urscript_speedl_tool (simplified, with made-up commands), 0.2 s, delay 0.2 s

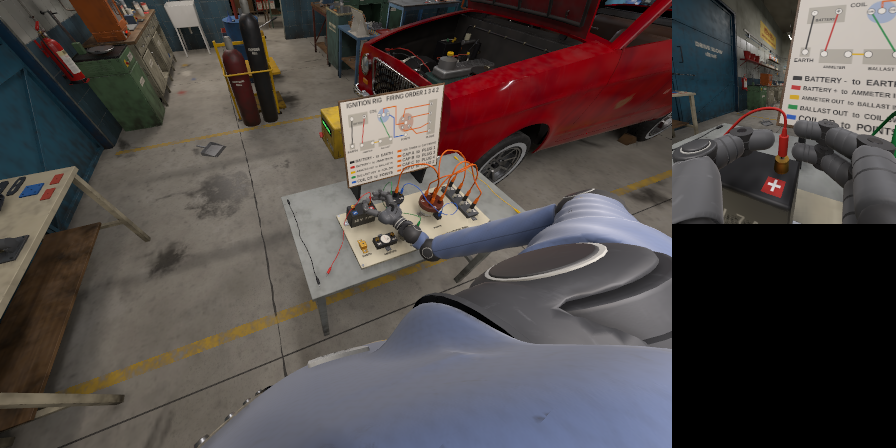R 154 749 740, -59 0 81, 81 -1 59, 20, tips 0 -22 159, 15 20 160, -15 21 161. Base. Camera 1722, 0 79 61, 100 0 0

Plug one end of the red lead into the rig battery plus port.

speedl(in_tool([0.000, 0.000, 0.000, 0.00, 0.00, 0.00]), a=5)
rq_move(244)
set_thumb([0.000, 0.009, 0.000])
set_index([0.000, -0.012, -0.002])
set_middle([0.000, -0.013, 0.001])
set_base([0.000, 0.000, 0.00])
